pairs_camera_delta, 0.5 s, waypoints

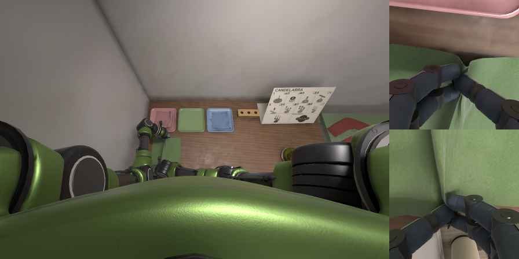R -221 288 956, 1 36 93, 100 -1 -1, 0, tips 0 -9 145, 12 1 145, -12 2 146. L -223 62 1044, -1 36 93, 100 -1 1, 0, tips 0 9 145, 12 -3 147, -12 -1 146. Base. Head 0 69. Camera 1051, 0 -36 -93

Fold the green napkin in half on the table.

R: position x=+1 y=-1 z=-4 rotation rx=-0.1 ry=-0.3 rz=+0.1 thumb thumb_x=+0 thumb_y=+31 thumb_z=-20 index index_x=+0 index_y=-22 index_z=-14 middle middle_x=+0 middle_y=-23 middle_z=-14 | L: position x=+0 y=-3 z=-5 rotation rx=+0.1 ry=+0.0 rz=+0.0 thumb thumb_x=+0 thumb_y=-33 thumb_z=-22 index index_x=+0 index_y=+26 index_z=-16 middle middle_x=+0 middle_y=+25 middle_z=-16 | base forward=+0 left=+0 turn_left=+0.0
